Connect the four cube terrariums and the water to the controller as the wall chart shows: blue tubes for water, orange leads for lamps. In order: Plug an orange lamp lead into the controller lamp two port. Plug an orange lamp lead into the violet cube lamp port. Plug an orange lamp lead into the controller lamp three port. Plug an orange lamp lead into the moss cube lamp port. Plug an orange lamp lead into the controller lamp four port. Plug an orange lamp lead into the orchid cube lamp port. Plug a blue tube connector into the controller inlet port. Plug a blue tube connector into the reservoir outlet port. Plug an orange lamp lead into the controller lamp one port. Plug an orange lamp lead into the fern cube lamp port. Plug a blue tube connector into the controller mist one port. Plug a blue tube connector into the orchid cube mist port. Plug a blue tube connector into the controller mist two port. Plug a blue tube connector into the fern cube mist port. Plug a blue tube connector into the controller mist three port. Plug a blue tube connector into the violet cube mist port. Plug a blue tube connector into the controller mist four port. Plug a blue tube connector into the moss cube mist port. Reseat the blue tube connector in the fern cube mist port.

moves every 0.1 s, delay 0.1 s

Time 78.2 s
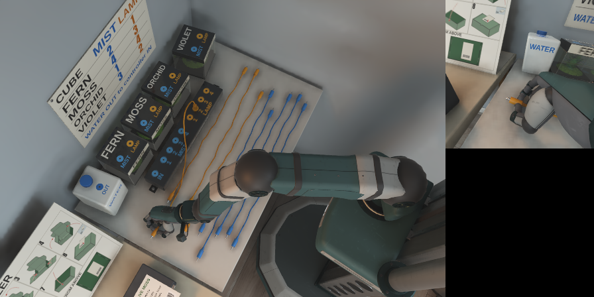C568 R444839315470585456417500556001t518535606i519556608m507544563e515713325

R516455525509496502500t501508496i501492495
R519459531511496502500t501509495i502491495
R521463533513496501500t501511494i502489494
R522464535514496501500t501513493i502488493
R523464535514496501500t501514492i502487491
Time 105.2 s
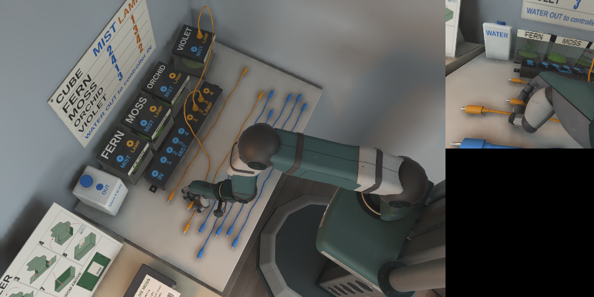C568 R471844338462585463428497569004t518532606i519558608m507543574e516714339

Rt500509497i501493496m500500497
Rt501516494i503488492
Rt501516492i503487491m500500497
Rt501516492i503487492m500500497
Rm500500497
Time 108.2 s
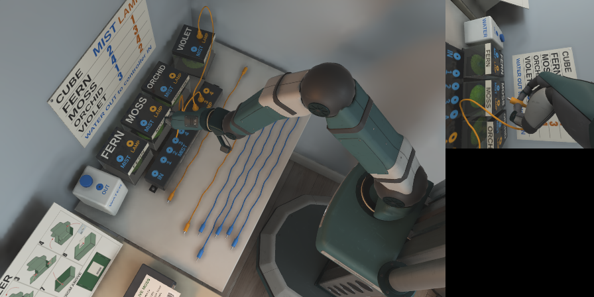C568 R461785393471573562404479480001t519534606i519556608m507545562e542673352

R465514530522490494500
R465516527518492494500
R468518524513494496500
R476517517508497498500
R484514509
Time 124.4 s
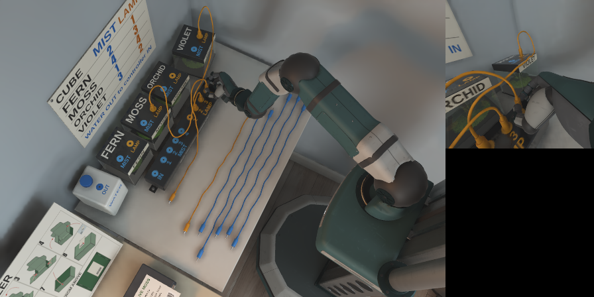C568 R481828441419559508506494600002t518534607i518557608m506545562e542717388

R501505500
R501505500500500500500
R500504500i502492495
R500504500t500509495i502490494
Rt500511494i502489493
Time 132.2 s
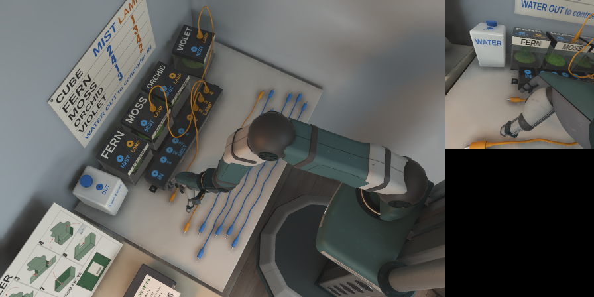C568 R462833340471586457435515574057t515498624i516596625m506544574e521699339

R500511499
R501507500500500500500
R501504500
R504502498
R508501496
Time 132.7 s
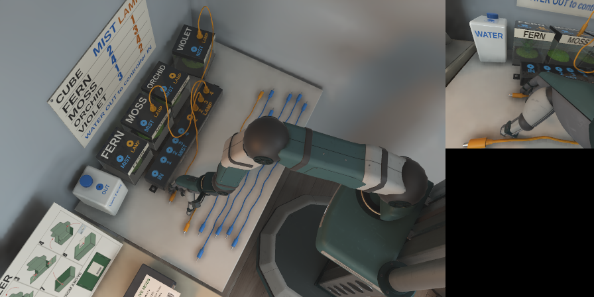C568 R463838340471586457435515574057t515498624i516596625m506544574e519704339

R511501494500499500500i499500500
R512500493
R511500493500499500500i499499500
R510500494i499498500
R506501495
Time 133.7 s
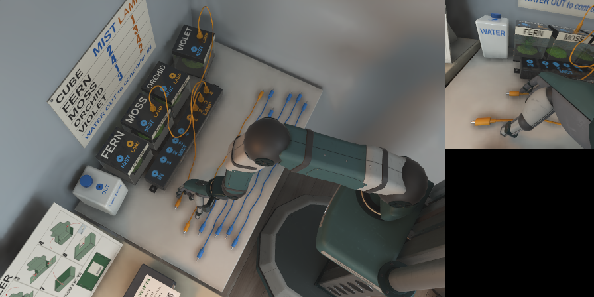C568 R469838336471586457433514573057t515498624i515596625m506544574e519703338

R500493500t500511489i500487488
R499489502t500512484i501489484
R499488504501500501500t501510485i502491490
R498490508502500503500t501512491i501490495
R498494512503500504500t501511497i501490499
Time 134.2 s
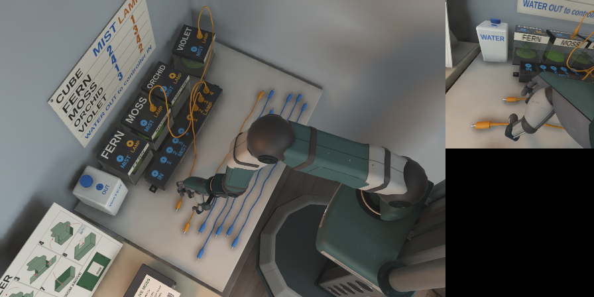C568 R469833337470586458433513573029t516516608i516576608m506544574e520700338

R498498514503501504500t501506499i501495500
R498500514503501504500t500502500i500496500
R497501514503500504500i500498500
R497502514503501504500
R498502513503501504500t500503500
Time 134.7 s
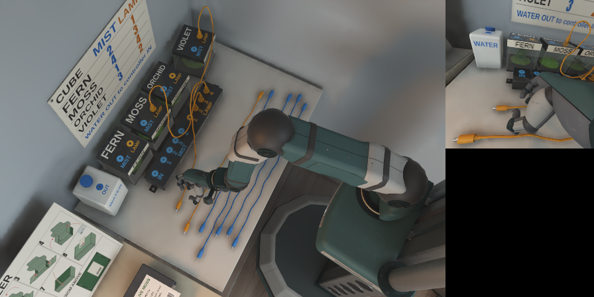C568 R467833345464585462433504574017t516523607i517567608m506544574e520701342

R498502512503500503500t500501499i500498499
R499502509502500502500t501504499i501495498m500500499
R499501506501500502500t500501499i500498499m500499500
R500501504t501504499i501496499m500500498
R500500502501500501500t501501501i500502501m500500501
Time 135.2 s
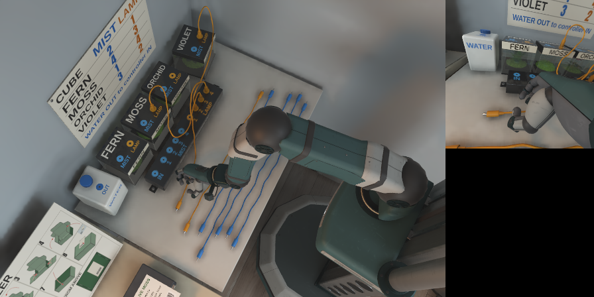C568 R466834349460585466434498575012t517527606i518564607m506543573e520704345

R500500501
R500500500500500500500t500499501i499503501
hold
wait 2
R498502495500499500500
R495504490501497501500
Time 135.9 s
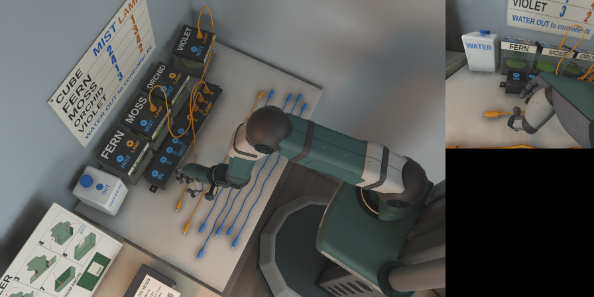C568 R466834350459585466433498575013t517527607i517566608m506544574e520704345

R493506484501496501500
R492507481501495501500
R491510480501495501500
R492512482501495501500
R495515487
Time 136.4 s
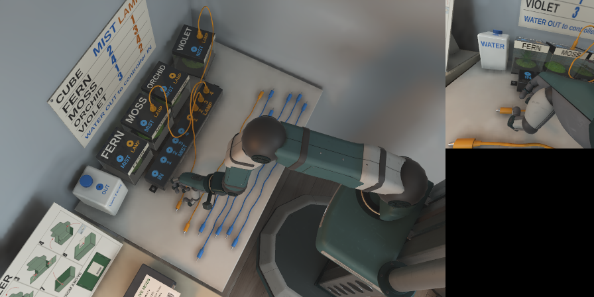C568 R462837342460585465428495569013t517527607i517566608m506544574e518708340

R497515494
R499512497
R500509499
hold
R500502500500500500500
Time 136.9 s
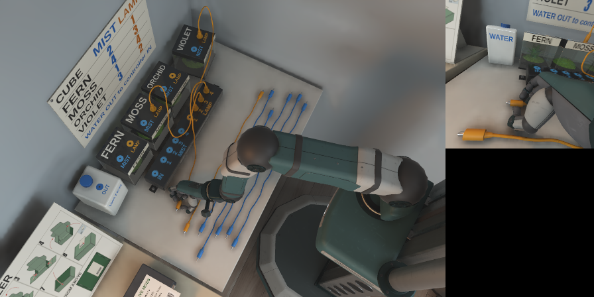C568 R461844338461585464426495567013t518527606i517566608m506544574e516715338

R500502500
hold
Rt500504501i501495500
hold
R500502501i501495500
Rt499503500i500495500
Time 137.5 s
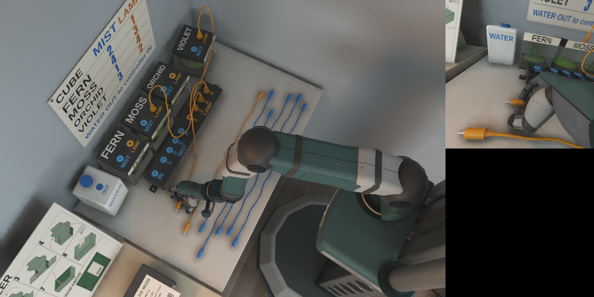C568 R461844338461585463426495567008t518530606i518563608m506544574e516715338

Ri500495500
Rt499502500i501495500
Rt499500499i501497498
Rt499507496i501493495m500500498
Rt500512494i502489493m500500497
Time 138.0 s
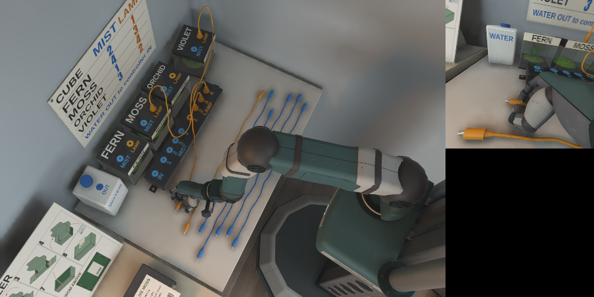C568 R461844338461585464426495567004t519532606i519558608m506544574e516715338

Rt501515493i503486492m500500497
Ri503487493m500500497
Rt500515493m500500497
Rm500500497
Ri503486492m500500497
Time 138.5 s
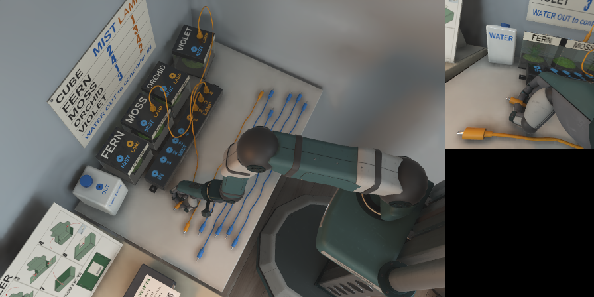C568 R461844338461585464426495567001t519534606i519556607m506544570e516715338

hold
R500499500m500500497
R500488501
R500473502501499500500t501513493i503488493m500500497
R503458506505497500500t500509495i502491495m500500497
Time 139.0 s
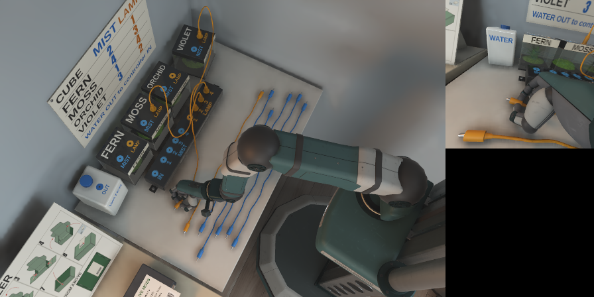C568 R461841338461585464426495567001t519534606i519556607m506544565e516714338

R507450510509495500500t500506497i501494497m500501498
R510448517513493500500t500507496i502493496
R513451521516492500500t500508495i501492495
R514452524519491499500t500510494i502490494
R514454525520490499500t501512493i502489493
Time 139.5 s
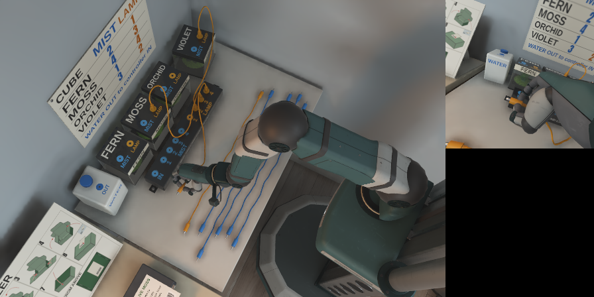C568 R466815347464591479419481556001t519534606i519556607m506545563e525690341

R513456528521491498500t501513493i503488493
R512460533521492498500t501515491i502486491
R510469540521493497500
R508478546522494496500t501516491i503485491
R507483550521495495500
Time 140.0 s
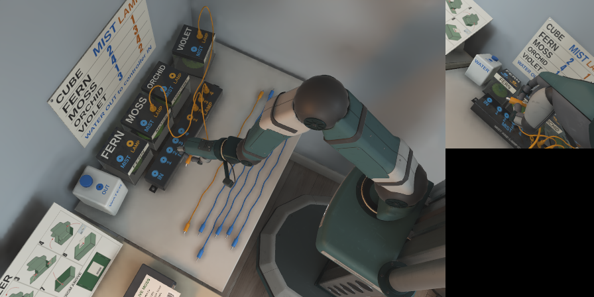C568 R472795365468594510412466532001t519534606i520556608m506545563e540672345

R506486551521496495500
R506487552521496494500
R506487553521497494500
R506487553521497493500
R506488553521496492500
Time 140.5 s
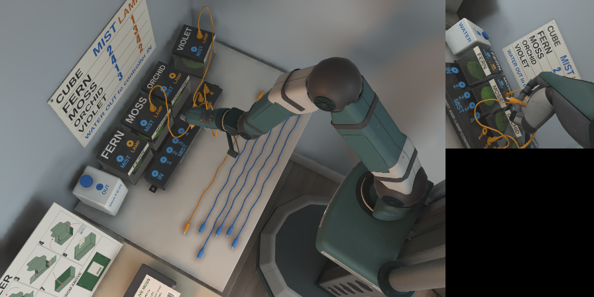C568 R474788393474587543407466512001t519534606i519556608m506545563e546670353

R502491553521496491500
R496495553521495491500
R487501551522494490500
R479507549522492489500
R473512546521492489500
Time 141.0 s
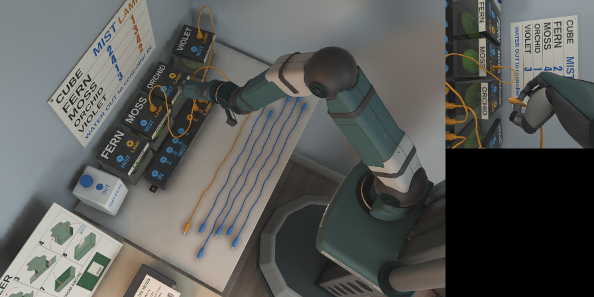C568 R471784421481567571402481492001t519534606i519556608m506545563e547674362

R470515542519493491500
R470517536515494493500
R473519530511496494500
R479517521506498497500
R486513512
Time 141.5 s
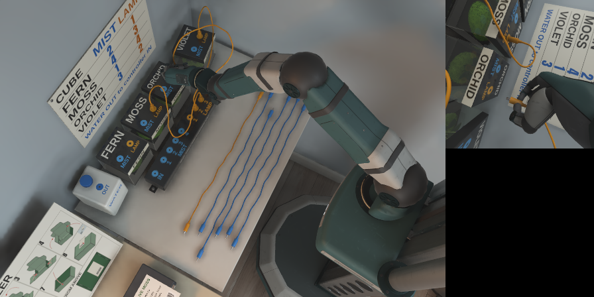C568 R456792442481548586402500479001t519534606i519556608m506545563e538692371

R491508504
R495504501t501514492i502486491
Rt501510495i502490494m500501499
Rt500507497i501492496
hold
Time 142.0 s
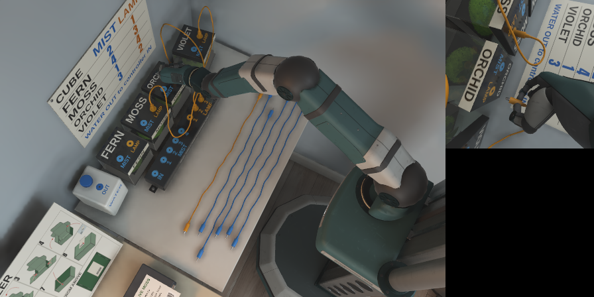C568 R453795444481548586402500479002t519534607i522556608m506545562e535699373

Rt500508496
Rm500499501
hold
hold
hold
R500504500502500502500
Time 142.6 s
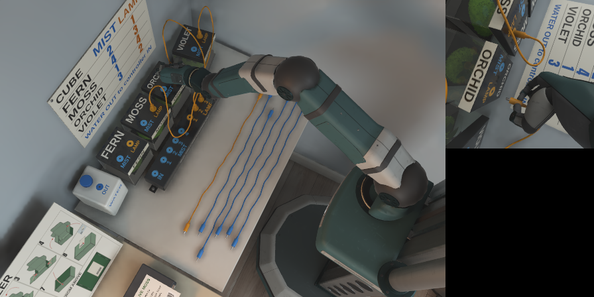C568 R453795444481548586402499479001t519534607i519556608m506545563e535699373

R500509499503500504500
R500514499503500505500
R500515499503500505500
R501513500502500505500
R500510500
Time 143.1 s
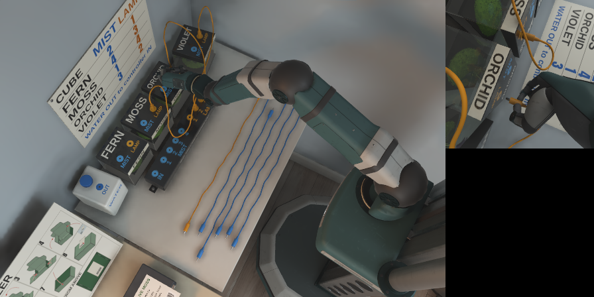C568 R453801444478542588403493479001t519534607i519556608m506545563e534704374

R500508500501500502500
R500505500
R500505500
R500504500
R500504500
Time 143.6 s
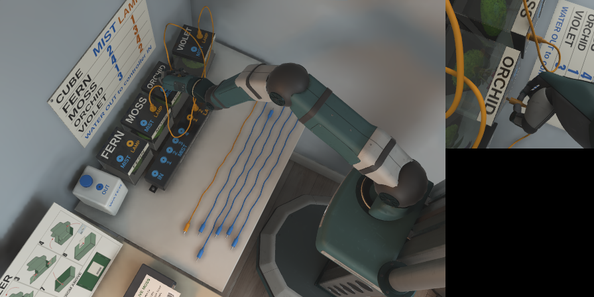C568 R452804444477541588403491479001t518534607i519556608m506545563e533709375

R500505500t502509495i501491495
Rt502511494i501490494
Rt502513493i502489493
Rt503514492i503487492
Rt503516491i503486491
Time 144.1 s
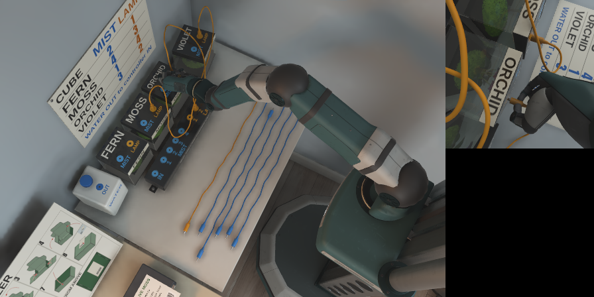C568 R453804444477541588403491479001t518534606i519556608m506545563e533709375

Ri502485490
Ri503486491
hold
hold
R500505500t503518490i503484490
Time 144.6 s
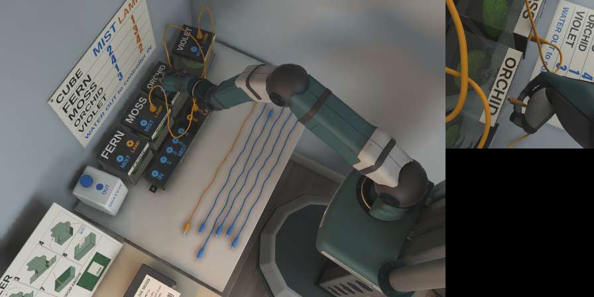C568 R453805444477541588403491479001t518534606i519556608m506545563e533709375

R500507500i504484489
R500509500t504519489
R500510501i504483489
R500510501
R501511500
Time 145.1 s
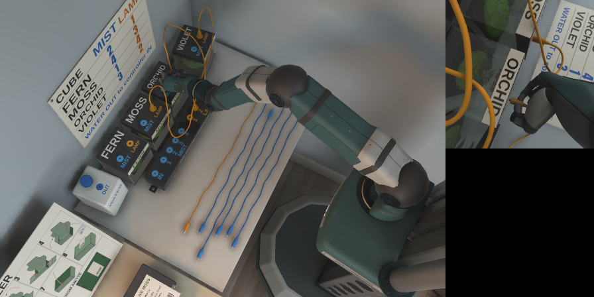C568 R453806444477540589403490479001t517534606i519556608m506545563e532711375

R500510500
R501509500
hold
hold
hold
R500502500t503510495i502491495
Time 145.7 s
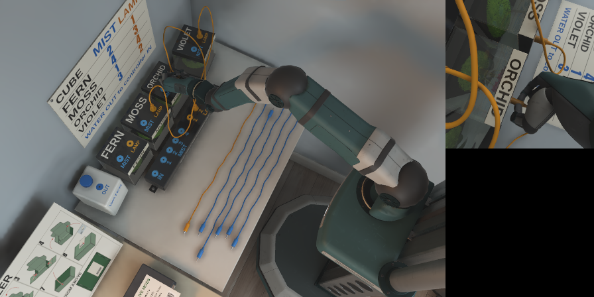C568 R453807444477540589403490479001t517534606i519556608m506545563e532712376

R500497500t501500500i500499500
R501496500t500498500i500502500
Rt499495501i499504500
R500498501500500500500t498490499i499512499m500499503
Rt499491500i499513499m500499506
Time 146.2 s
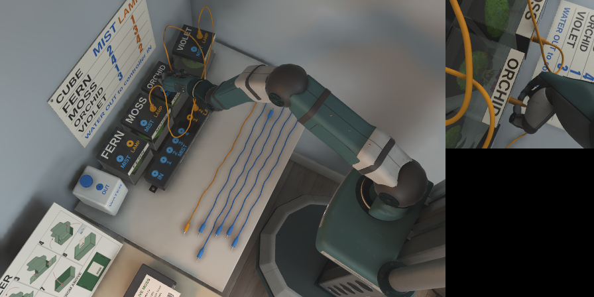C568 R453805444477541588403491479006t518531607i518559608m506545563e532710375

R500500500t500496499i499508499
Rt500501500i499502500m500500506
Rm500500506
Rt500501500
Ri500499500
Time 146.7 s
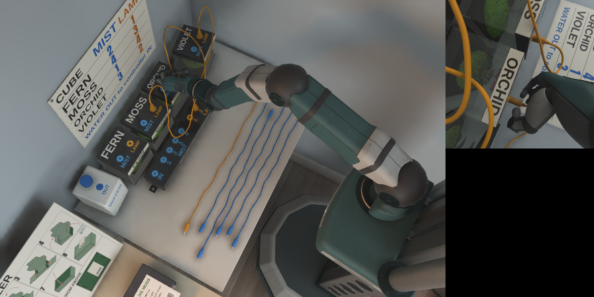C568 R453805444477541588403491479015t517526606i517569608m506543572e532710375

hold
R501499498m500500501
R503495488500499500500t500502499i500497499m500500499
R506489476500498500500t500501500i500499500m500500501
R510482465500496500500t500503499i500497499m500500499
R513478458500496500500t500499501i500500501m500500501
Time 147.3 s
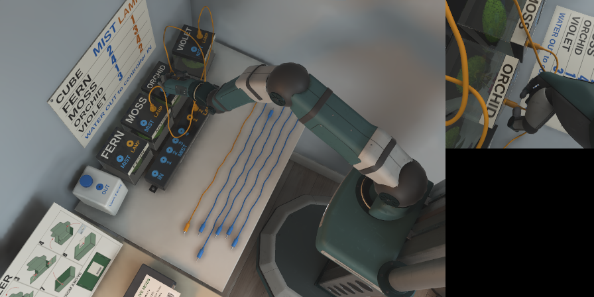C568 R454803439476541588403491477013t517527606i517567607m506544574e533706373

R517476457500496500500t500502500i500498500m500500499
R521475459498497501500t500500501i500501501m500500501
R524481459492499503500
R524489458485501506500t500499500i500501500
R520498460480503507500
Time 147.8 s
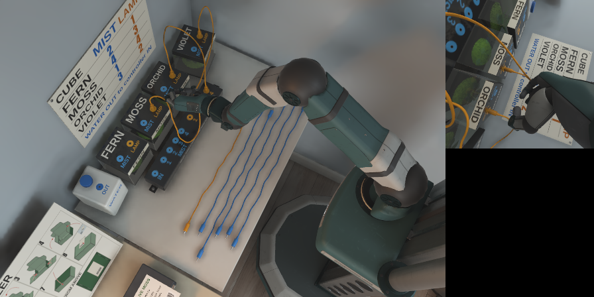C568 R464792417470545584405488472012t517528606i517566608m506543574e537687364

R516503461477504507500
R514506461476505507500
R513507461476505507500
R513507461476505507500
R513507460476506506500
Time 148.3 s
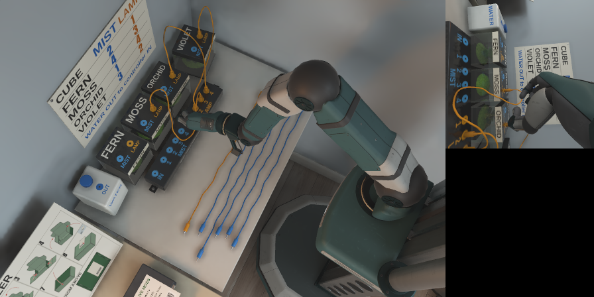C568 R473794395468571563406468488013t517527606i517567608m506543574e539678357

R513507460476506506500
R514508460476506505500
R512509460477506504500
R510512461476506504500
R506516461476507504500
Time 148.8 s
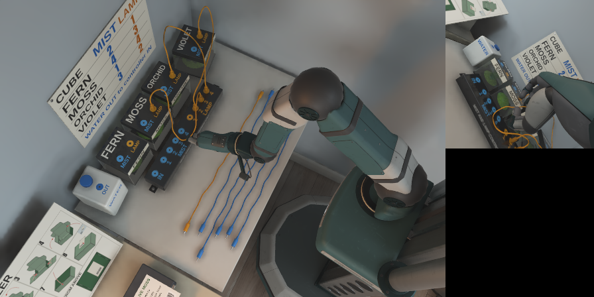C568 R481798373466589531410460515013t517527606i517567608m506543574e539675350

R504519460476507503500
R503521460476507502500
R502522460476507501500
R501523459476507500500
R502524458476507500500
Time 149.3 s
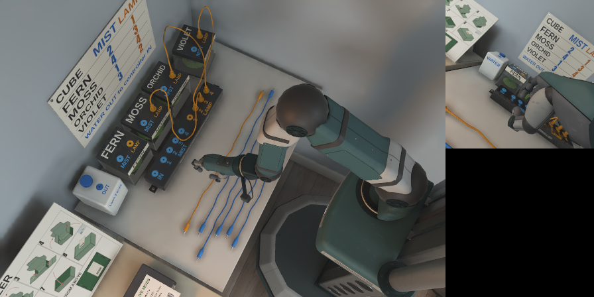C568 R484809351464593495415469543013t517527606i517567608m506543574e532681344

R502526459477508499500
R502529461478508499500
R501533469483506499500
R501536479489504499500
R500530490
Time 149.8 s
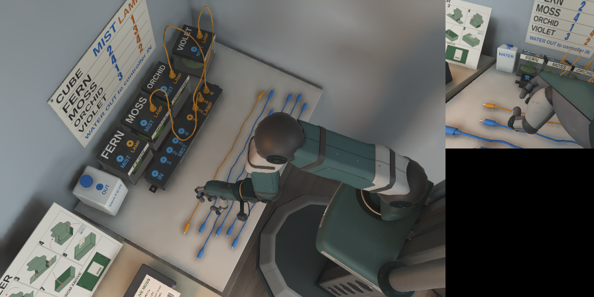C568 R485823331463586465422492562013t517527606i517567608m506543574e522694335

R500522497
R500512500500500500500
R501506500
hold
hold
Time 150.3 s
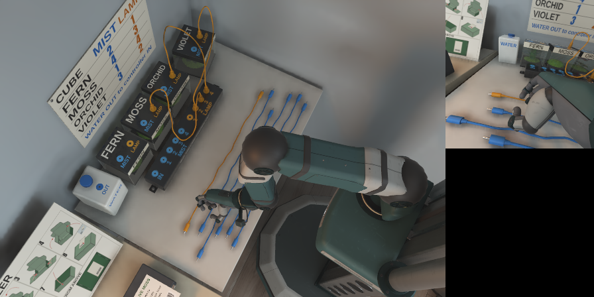C568 R485834328463585461423495563013t517527606i517567608m506543574e518705333

hold
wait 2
R497502496500499499500
R495504492499498499500
R493506488499497499500
R492508486499497499500
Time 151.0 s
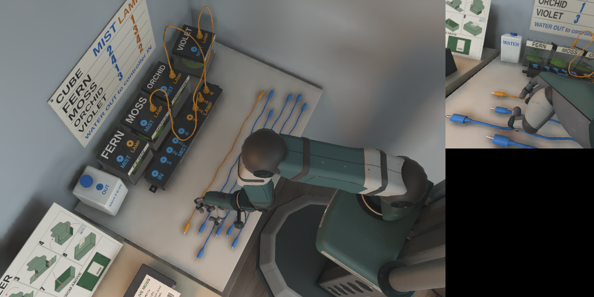C568 R484835326465585460421496562013t517527606i517567608m506543574e517705332

R491511486499497499500
R493513488499497499500
R495514492
R498513496
R500511499
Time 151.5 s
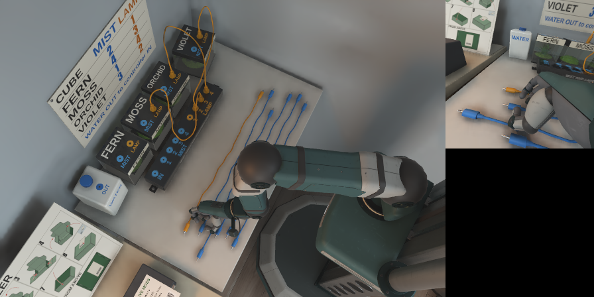C568 R480841320468585458419498558013t517527606i517567608m506543574e516710328

R499507500
R500504500500500499500
hold
hold
hold
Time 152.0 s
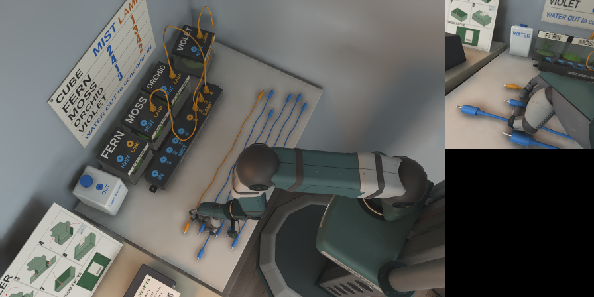C568 R480844319468585458419499558012t517528606i517567608m506543574e515713327

hold
Rt501499501
hold
Rt501504501i501495500
Ri500495500
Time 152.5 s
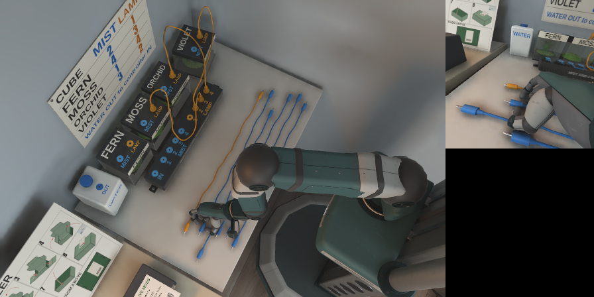C568 R480844319469585458419499558012t518528606i517567608m506543574e515713327

Ri500495500
Rt499503500i500495500
Ri500495500
Rt499503500i501495500
Rt499503500i501495500
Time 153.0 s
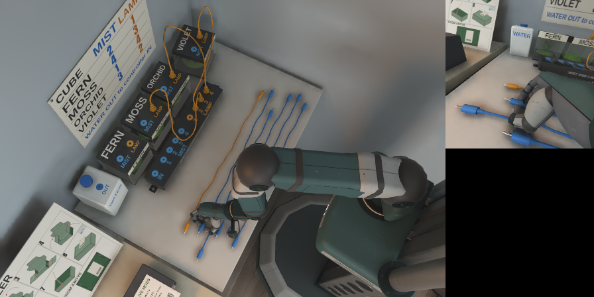C568 R480844319468585458419499558004t518531607i518559608m506543574e515713327

Rt499499500i501495500
Rt500504498i501496498m500500499
Rt500511495i502490494m500500497
Rt501517491i503486490
Rt501517491m500500497
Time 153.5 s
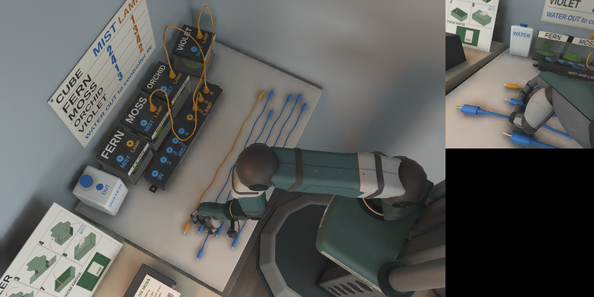C568 R480844319468585458419499558001t519533606i520555608m506543573e515713327

Ri502485490m500500497
Rt501515493i503487492m500500497
Rt501516492i503485491m500500497
Rt501516491m500500497
Rm500500497
R500497500m500500497
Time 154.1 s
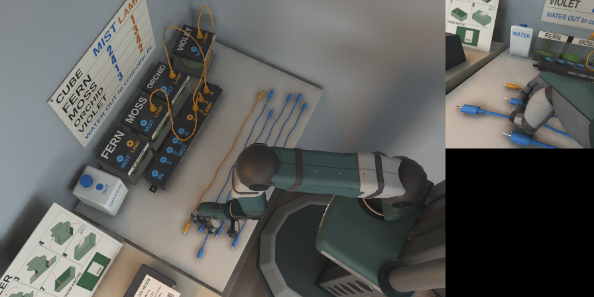C568 R480844319468585458419499558001t519534606i519555608m507544568e515713327

R500484500
R499470502502498501500t500514493i502487492m500500497
R497458506508494502500t500510495i502490494m500501498
R494456510513490502500t500508496i501492495m500501498
R492463513518488502500t500509495i500491495m500501499
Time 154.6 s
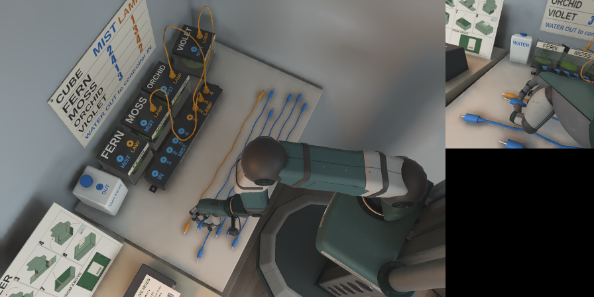C568 R480833321469587461417495555001t518534607i520556608m507544563e518702328

R492472515520486503500t501510494i500490494
R492476515521486503500t501508496i501492496
R492477514521486502500
R492477514521486502500
R492478515522487502500
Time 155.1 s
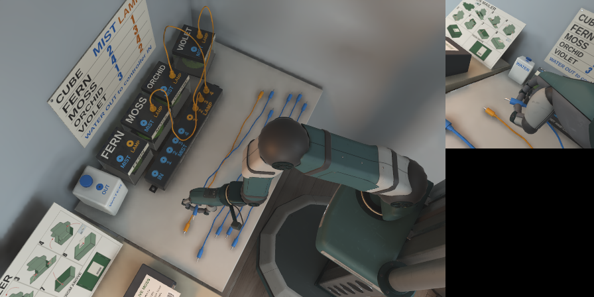C568 R476817329470595487407475528001t518534607i520556608m507545563e525687331

R490482516522487502500
R487486516522487502500
R485492517522488501500t501509495i501491495
R483497518523488501500t501511494i501489494
R482501519523488501500t501513493i502488493
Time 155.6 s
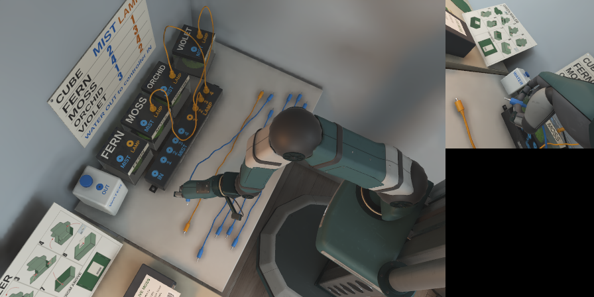C568 R469809338466593517406467493001t518534607i519556608m507545563e529682333

R481503519523489501500t501514492i503487492
R481503519523489501500t501516491i503485490
R481503519523490501500
R481504520523490500500
R481504520524490500500
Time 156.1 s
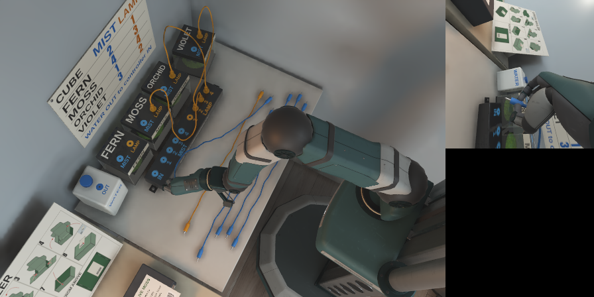C568 R459809349457578546412475461001t518534607i519555608m507545563e526688337

R481504519524490500500t501515492i502486491
R479506519523491500500t501514492
R475511519520493500500t501515492
R474515517515495500500t501514492
R479515511509497500500t501516491i502485490
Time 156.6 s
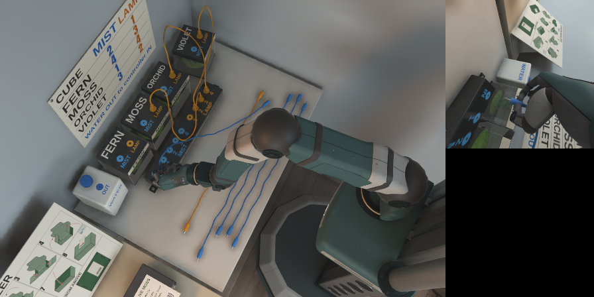C568 R447812360448554566420495440001t518534607i520555608m507545563e522697340

R486511505
R492506501
R496502500t501512494i502488493
Rt500508496i501492496
hold
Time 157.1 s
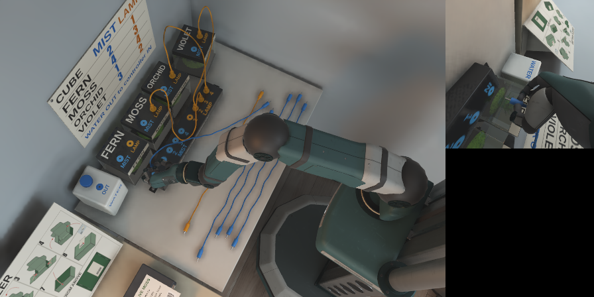C568 R439817363446549568422500438001t518534607i519555608m507545563e519705341

hold
hold
hold
R500500500
hold
R500502500
